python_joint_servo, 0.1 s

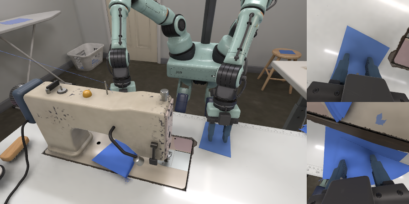R joints 26 36 21 96 -42 41 -9, 425 -270 16, 11 5 -99, 44 -90 0, 55. L joints -23 48 -20 85 -16 37 29, 478 97 16, 15 2 -99, 15 -99 0, 39. Torso joints 290. Camera 971 21 492, -78 -24 -58, -28 96 -2
right.servo_j([0.448, 0.621, 0.369, 1.669, -0.733, 0.708, -0.149])
right.gripper.move(0.055)
left.servo_j([-0.409, 0.845, -0.341, 1.478, -0.271, 0.639, 0.504])
left.gripper.move(0.039)
torso.move(0.290)

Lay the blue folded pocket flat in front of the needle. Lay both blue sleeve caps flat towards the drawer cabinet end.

right.servo_j([0.594, 0.655, 0.406, 1.520, -0.665, 0.782, -0.378])
left.servo_j([-0.457, 0.835, -0.361, 1.537, -0.247, 0.648, 0.591])
